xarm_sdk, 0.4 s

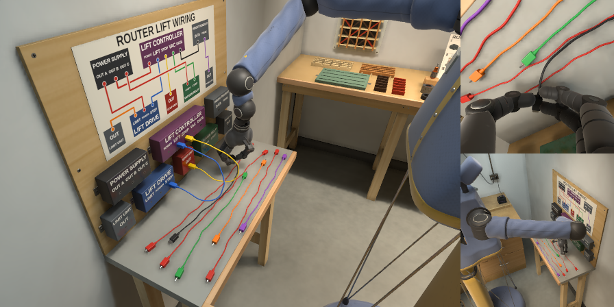R 709 -201 54, 19 -12 -97, 67 74 4, 6, tips 0 -15 159, 15 12 159, -15 16 162. Base. Camera 335 681 768, 33 -74 -58, -91 -40 0
arm.set_servo_cartesian([708.8, -200.5, 53.8, 177.8, 13.0, 137.4])
arm.set_gripper_position(35)
arm.move_thumb(0.0, -14.8, 158.8)
arm.move_index(15.2, 12.2, 159.3)
arm.move_middle(-15.2, 15.6, 161.6)
base.move(0.0, 0.0, 0.0)

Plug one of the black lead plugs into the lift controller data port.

arm.set_servo_cartesian([727.6, -177.3, 105.5, 176.8, 12.9, 154.9])
arm.set_gripper_position(0)
arm.move_thumb(0.0, 9.2, 140.1)
arm.move_index(15.2, -5.2, 148.0)
arm.move_middle(-15.2, -10.3, 146.1)
base.move(0.2, 0.0, 0.0)
